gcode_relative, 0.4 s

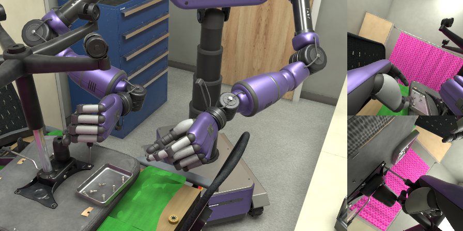R 536 -750 911, 3 -99 10, 100 3 2, 0, tips 61 113 179, 35 73 111, 9 70 111, -18 66 103, -39 65 96. L 657 -450 837, -8 -91 -41, -97 17 -19, 24, tips 26 -47 218, 36 -117 220, 4 -76 130, -17 -70 115, -37 -68 104. Camera 1647 -705 1605, -81 26 -52, 29 96 2

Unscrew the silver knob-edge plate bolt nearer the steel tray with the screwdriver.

T1 G91 G1 X-2.3 Y0.0 Z-0.8 A0.0 B-0.3 C-1.5 S0.0
T1 M100 (index) 1.1 0.2 0.1
T2 G91 G1 X0.0 Y0.0 Z0.0 A0.0 B0.0 C0.0 S23.9
